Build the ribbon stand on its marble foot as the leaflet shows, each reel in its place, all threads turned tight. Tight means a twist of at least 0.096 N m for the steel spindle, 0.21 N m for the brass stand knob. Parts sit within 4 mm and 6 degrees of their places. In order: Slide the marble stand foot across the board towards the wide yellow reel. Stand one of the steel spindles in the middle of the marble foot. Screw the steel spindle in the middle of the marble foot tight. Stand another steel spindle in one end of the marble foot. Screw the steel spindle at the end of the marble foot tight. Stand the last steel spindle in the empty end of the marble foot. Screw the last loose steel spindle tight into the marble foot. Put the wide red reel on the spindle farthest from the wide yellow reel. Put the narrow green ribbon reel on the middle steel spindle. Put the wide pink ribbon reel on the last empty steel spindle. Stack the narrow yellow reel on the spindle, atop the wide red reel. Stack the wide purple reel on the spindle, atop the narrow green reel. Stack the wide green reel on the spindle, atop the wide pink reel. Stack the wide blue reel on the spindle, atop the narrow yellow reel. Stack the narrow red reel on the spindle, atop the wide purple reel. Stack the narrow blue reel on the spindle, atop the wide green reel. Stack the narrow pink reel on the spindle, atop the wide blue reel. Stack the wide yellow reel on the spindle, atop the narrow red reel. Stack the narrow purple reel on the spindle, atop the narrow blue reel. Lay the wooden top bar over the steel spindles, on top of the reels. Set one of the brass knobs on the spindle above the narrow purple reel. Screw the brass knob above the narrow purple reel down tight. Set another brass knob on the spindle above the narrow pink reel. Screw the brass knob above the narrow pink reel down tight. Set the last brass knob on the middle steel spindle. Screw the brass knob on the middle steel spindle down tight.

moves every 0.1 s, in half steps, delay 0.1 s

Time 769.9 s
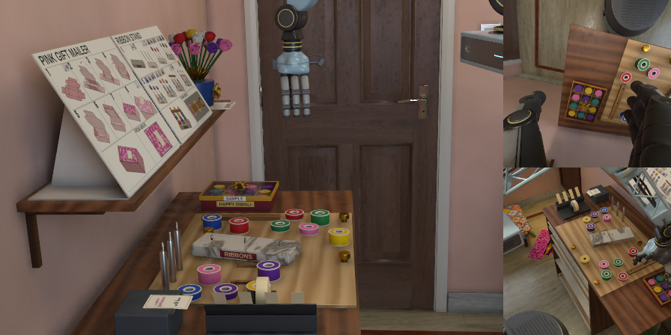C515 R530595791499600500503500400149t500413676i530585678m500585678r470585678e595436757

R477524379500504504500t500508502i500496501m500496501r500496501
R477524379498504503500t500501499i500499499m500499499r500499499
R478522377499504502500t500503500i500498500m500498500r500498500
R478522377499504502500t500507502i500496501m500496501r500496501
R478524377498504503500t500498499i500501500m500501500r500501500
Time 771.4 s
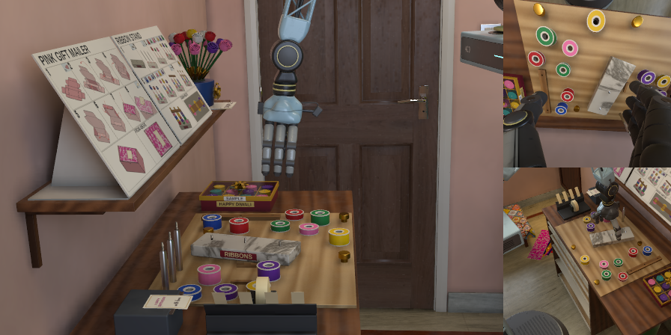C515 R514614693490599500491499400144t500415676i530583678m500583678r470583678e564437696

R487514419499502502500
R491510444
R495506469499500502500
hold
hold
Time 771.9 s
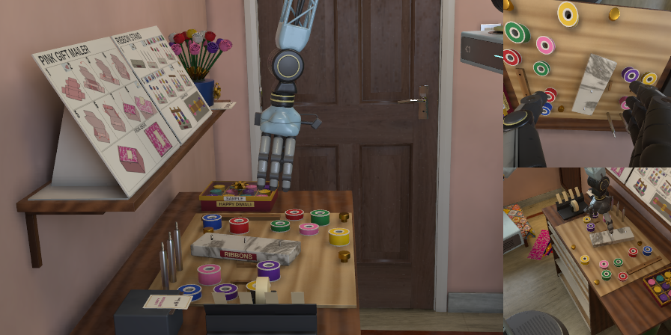C515 R511617677488599499490498401144t500415676i530583678m500583678r470583678e561440680

hold
hold
R489514499498504499500
R476532498497510498500
R458556497494514494500
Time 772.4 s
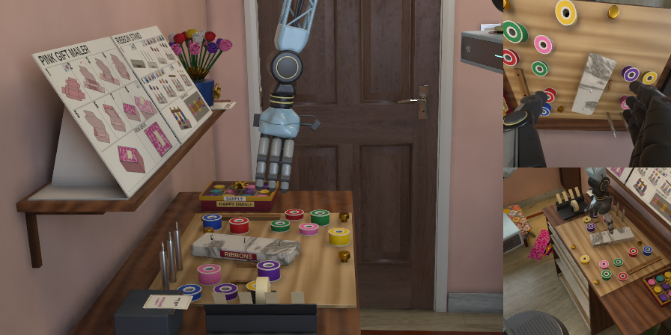C515 R510619677488599499488497401144t500415676i530583678m500583678r470583678e560441681

R445574496492518493500
R437586494491522492500e451598521
R437588494489524491500e455604523
R444582493490522494500
R455574495492516498500
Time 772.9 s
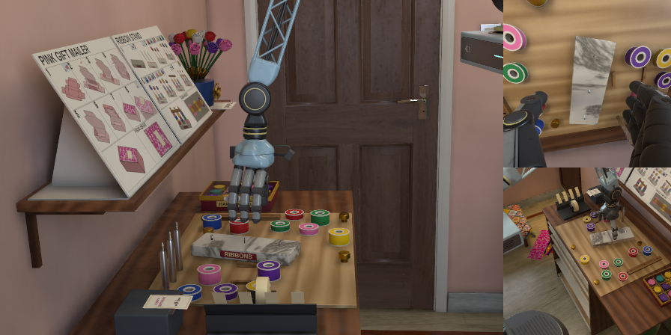C515 R495639675496600493469492405144t500415676i530583678m500583678r470583678e549463685

R472558496496510500500
R489542496497504501500
R497522498
hold
hold
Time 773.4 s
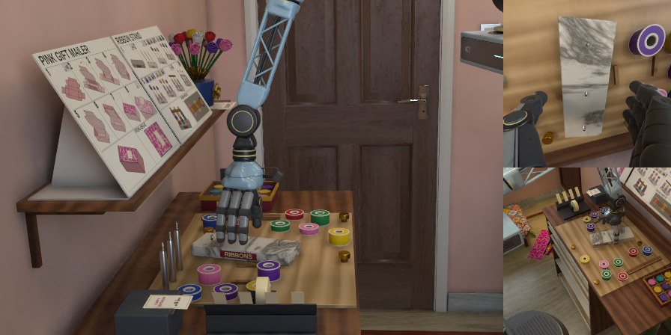C515 R490651674496599490463489408144t500415676i530583678m500583678r470583678e544479688

hold
R501516498t500503500i500498500m500498500r500498500
R499532497t500506500i500495500m500495500r500495500
R499542497t500509500i500492500m500492500r500492500
R497536498t500510500i500490500m500490500r500490500
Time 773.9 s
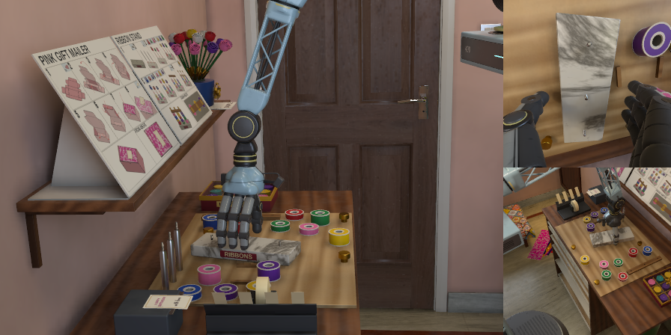C515 R489655674496599490463489408136t500420676i530579678m500579678r470579678e543482688

R501532498t500508500i500490500m500490500r500490500
R499522497t500506500i500490500m500490500r500490500
R501516498t500505500i500489500m500489500r500489500
R500508500t500506500i500489500m500489500r500489500
Rt500507500i500489500m500489500r500489500
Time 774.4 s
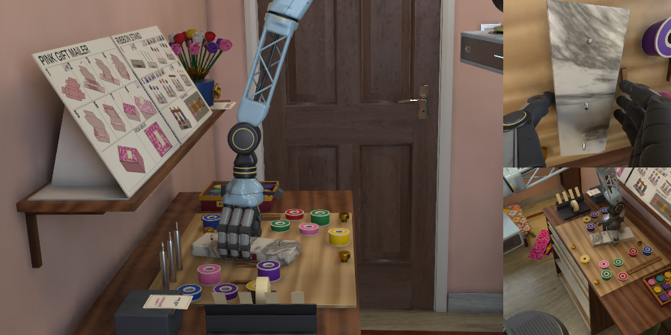C515 R489662673496599490463490408110t500430676i530563678m500563678r470563678e542489687

Rt500509500i500489500m500489500r500489500
Rt500510500i500495500m500495500r500495500
Rt500511500i500501500m500502500r500501500
Rt500504500i500498500m500498500r500498500
R500500500t500512501i500492500m500492500r500492500
